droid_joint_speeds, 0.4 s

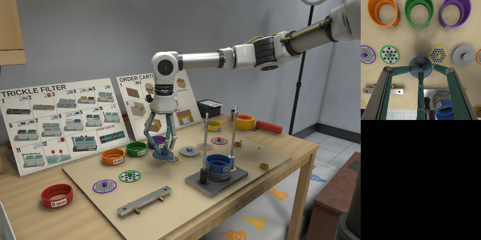R joints 64 30 -73 74 -113 86 -2, 585 -104 899, 1 0 -100, -72 -69 -1, 9, tips 0 -12 198, 9 5 199, -9 5 199. Torso joints 484. Base. Camera 116 557 1301, 49 -80 -33, -85 -53 2

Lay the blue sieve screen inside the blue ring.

[-0.11, 0.53, 0.02, 0.88, 0.07, 0.09, 0.35, 1.00, 0.000, 0.000, 0.000, 0.000, 0.000, 0.000, 0.000, 0.000, 0.000, 0.000, 0.000, 0.000, 0.000]
